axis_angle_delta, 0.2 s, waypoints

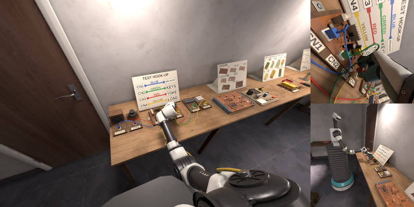R 569 -366 67, 6 -60 -80, 100 3 5, 0, tips 14 38 125, 16 59 126, 7 45 63, -10 42 56, -22 42 51. Base. Head -20 42. Camera 78 -32 694, 69 -25 -68, -34 -94 0

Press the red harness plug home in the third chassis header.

position: 0.0 0.0 0.0; thumb: 0.3 1.8 -0.7; index: 0.3 -1.9 -0.7; ring: 0.0 -0.1 0.1; little: 0.0 0.0 0.0
base: 0.0 0.0 0.0
